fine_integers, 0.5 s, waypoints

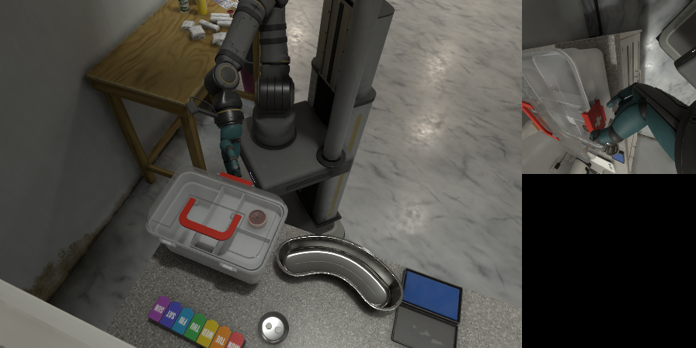R 272 276 105, 14 99 4, 4 4 -100, 33, tips 13 7 105, 13 70 105, 5 37 62. Camera 381 700 699, -22 -55 -80, -92 38 -1
27170,27607,10545,-15261,865,-1386,3314,1279,749,10467,1311,6987,10541,502,3660,6228

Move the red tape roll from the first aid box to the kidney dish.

27393,29464,10477,-15255,860,-1396,2258,1283,1401,10466,1312,6046,10544,503,3663,6299
